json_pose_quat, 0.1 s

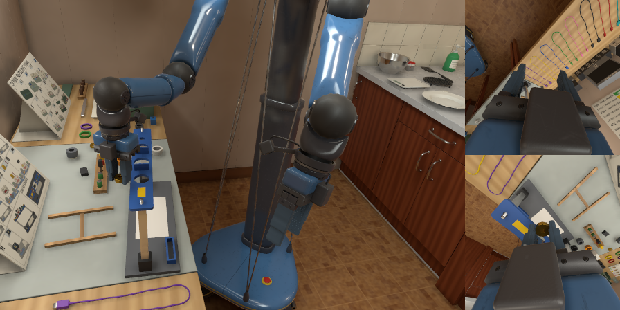R 659 -117 279, -1 -1 -100, 23 -97 0, 27. L 694 337 368, 32 -8 -94, 93 -14 33, 67. Base. Camera 1177 462 813, -76 -39 -52, -50 86 8
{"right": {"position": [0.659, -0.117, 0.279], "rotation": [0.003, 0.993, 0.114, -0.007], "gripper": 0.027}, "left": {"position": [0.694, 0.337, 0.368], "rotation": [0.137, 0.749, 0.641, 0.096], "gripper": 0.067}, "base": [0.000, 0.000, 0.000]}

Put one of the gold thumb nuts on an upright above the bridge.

{"right": {"position": [0.668, -0.072, 0.289], "rotation": [0.001, 0.994, 0.110, -0.003], "gripper": 0.000}}
